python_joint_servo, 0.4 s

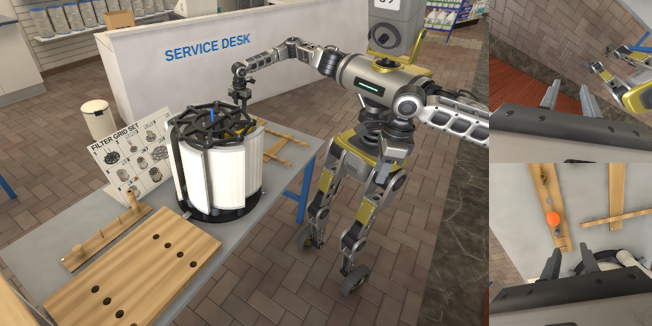R joints 105 107 -118 96 -96 77 -30, 258 -573 186, 0 1 -100, -36 93 1, 36. L joints 113 64 -92 124 -71 100 12, 337 242 392, 0 0 -100, -77 -64 0, 39. Torso joints 486. Base. Camera 945 510 887, -42 -65 -63, -83 55 0
right.servo_j([1.839, 1.868, -2.067, 1.682, -1.669, 1.347, -0.527])
right.gripper.move(0.036)
left.servo_j([1.970, 1.120, -1.607, 2.172, -1.244, 1.739, 0.202])
left.gripper.move(0.039)
torso.move(0.486)
base.move(0.000, 0.000, 0.000)

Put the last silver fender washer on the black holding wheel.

right.servo_j([1.665, 1.797, -2.272, 1.410, -1.479, 0.968, -0.779])
left.servo_j([1.973, 1.118, -1.606, 2.169, -1.240, 1.743, 0.201])
torso.move(0.484)
